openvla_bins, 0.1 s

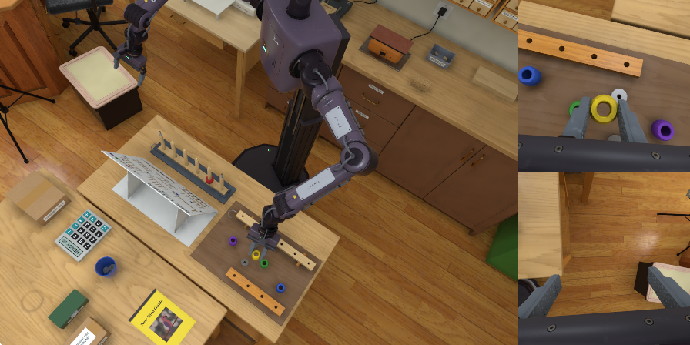R -545 -410 1541, -41 51 76, -80 -59 -3, 110. L -10 308 1385, -30 79 53, -89 -43 14, 34. Base. Camera 2326, 9 -47 -88

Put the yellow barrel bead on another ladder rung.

128 128 128 128 128 128 255 122 109 130 129 130 130 0 128 128 128
